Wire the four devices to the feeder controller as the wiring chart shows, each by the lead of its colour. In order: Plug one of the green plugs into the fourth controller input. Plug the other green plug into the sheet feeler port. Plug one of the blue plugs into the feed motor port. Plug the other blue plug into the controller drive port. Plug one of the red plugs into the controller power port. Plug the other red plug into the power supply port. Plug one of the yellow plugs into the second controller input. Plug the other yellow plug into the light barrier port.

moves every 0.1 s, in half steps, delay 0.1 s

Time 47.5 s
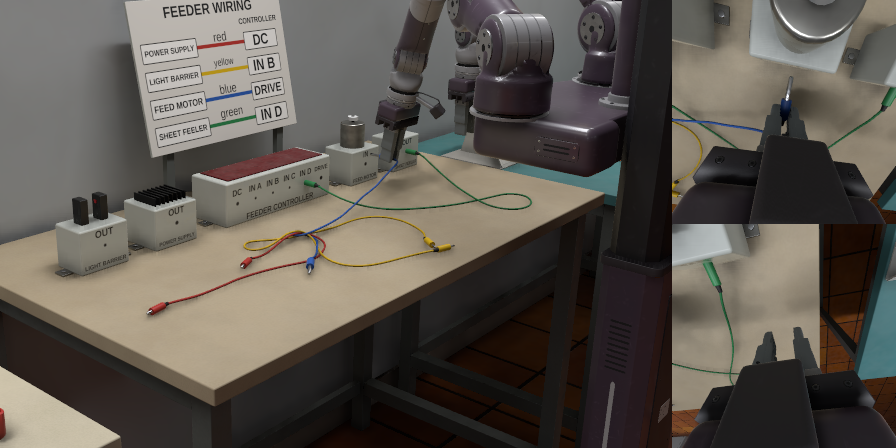C519 R580629789500600500564500577028e600513755 L532633751484598512565502576013e553524700

L498510495488500512500
L500514496488502512500
L500516496491502509500
L501518494493500506500
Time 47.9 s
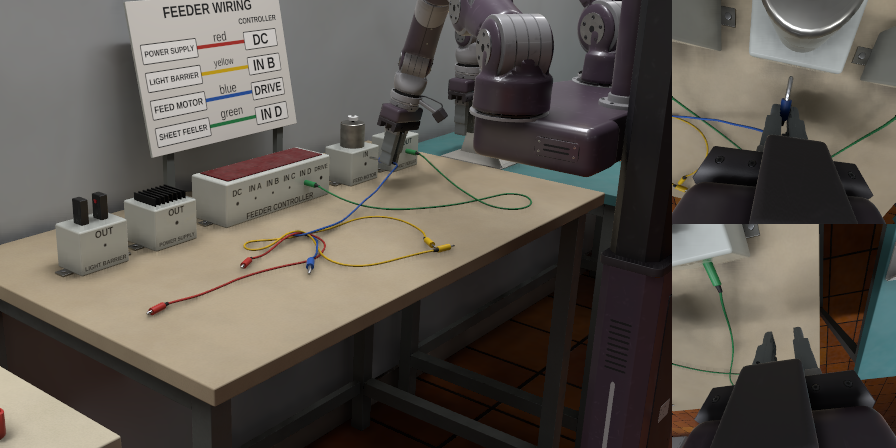C519 R580629789500600500564500577028e600513755 L532636751477597504565513575013e555530703

L502514496
L503510499
L502506496
L502504496
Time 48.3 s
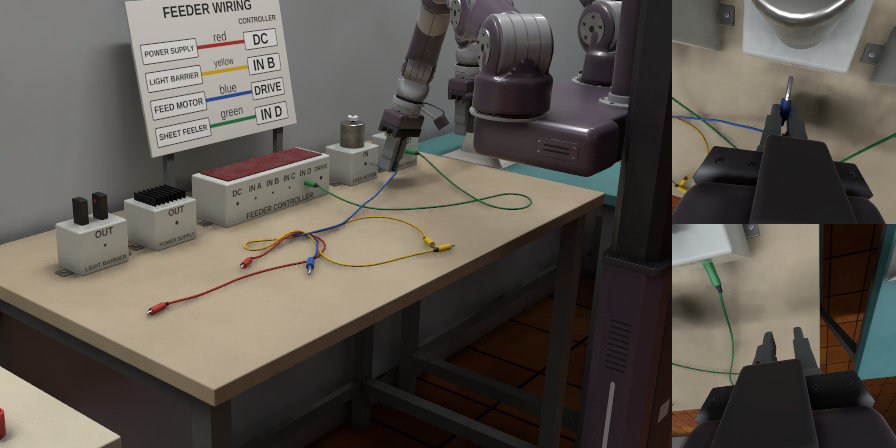C519 R580629789500600500564500577028e600513755 L532639751475597502565515575013e556532704

hold
hold
hold
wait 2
L495496502
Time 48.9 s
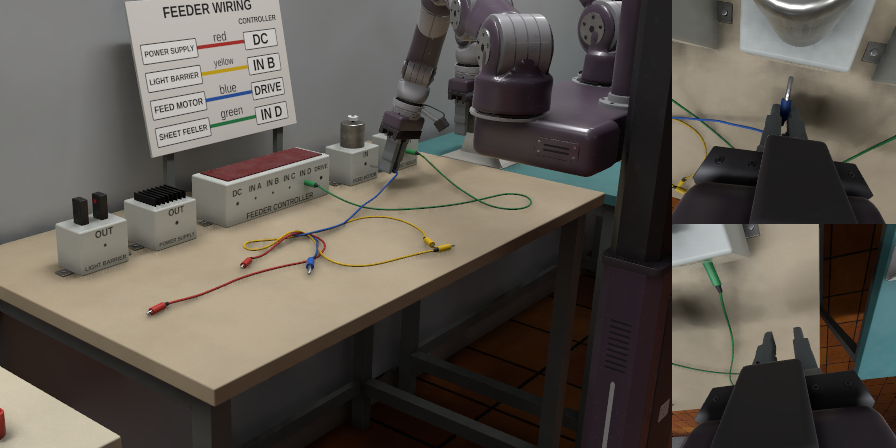C519 R580629789500600500564500577028e600513755 L532640751475597502565515575013e556533704

L490496509
L490496509
L491496505
L490498507
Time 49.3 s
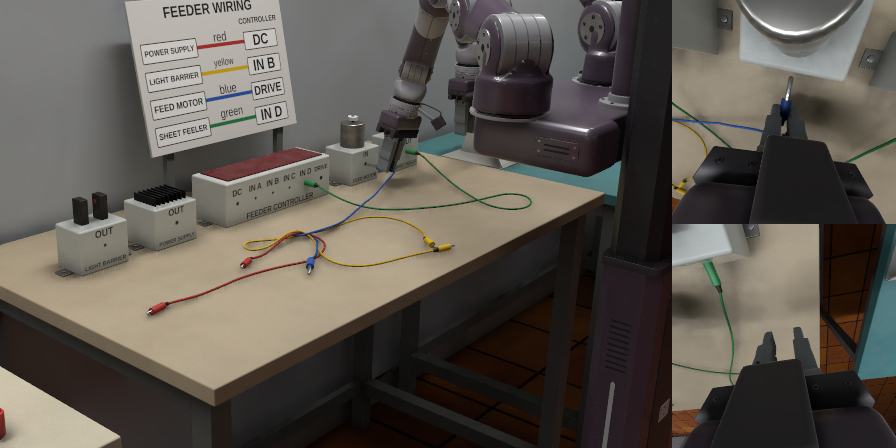C519 R580629789500600500564500577028e600513755 L530639753475597502565515575013e555534704

L488498508
L485498509
L487498510
L487498510
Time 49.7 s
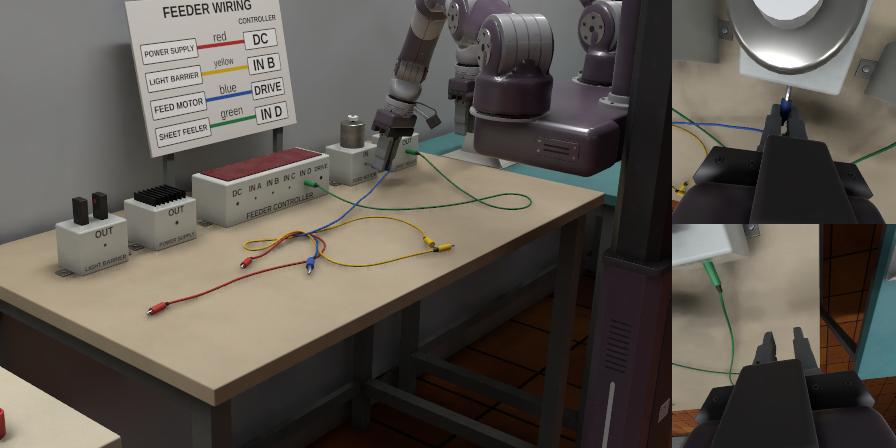C519 R580629789500600500564500577028e600513755 L527639755475597501564516575013e553537704

L484498512
R499498497 L484498512
L480498515
L477498518
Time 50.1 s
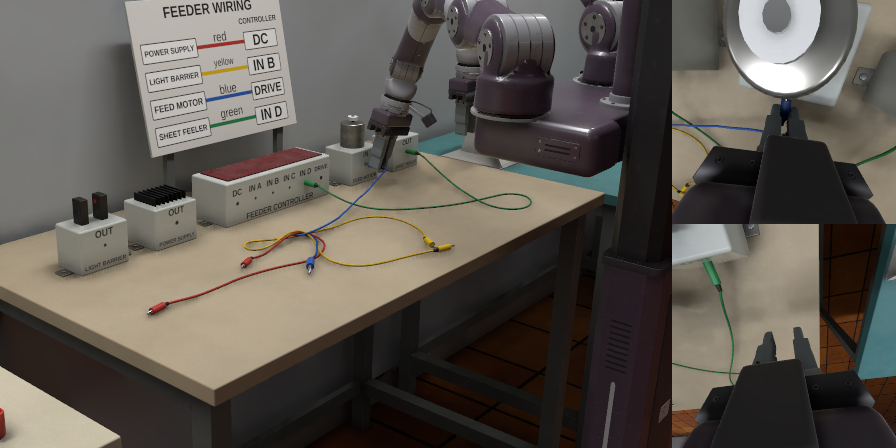C519 R580629789500600500564500577028e600513755 L526639756476597500564516575013e552540704

L478498519
L484498512
L490498509
L494498504
